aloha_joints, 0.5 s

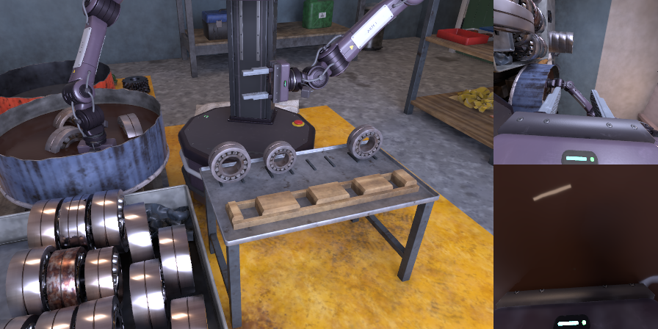R joints 9 47 -47 58 -41 -20 52, 320 -423 212, 0 0 -100, -31 95 0, 41. L joints -26 59 -48 115 10 35 -73, 258 55 528, 47 -88 0, 0 0 100, 58. Torso joints 405. Base. Camera 1224 265 872, -83 -18 -52, -21 98 -1
[-0.449, 1.036, -0.840, 2.009, 0.167, 0.612, -1.277, 0.52, 0.161, 0.827, -0.816, 1.007, -0.715, -0.351, 0.915, 0.37, 0.405, 0.000, 0.000, 0.000]

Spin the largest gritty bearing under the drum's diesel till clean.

[-0.450, 1.038, -0.839, 2.014, 0.167, 0.608, -1.276, 0.52, 0.020, 0.691, -0.446, 0.957, -0.735, -0.505, 1.750, 0.54, 0.403, 0.000, 0.000, 0.000]
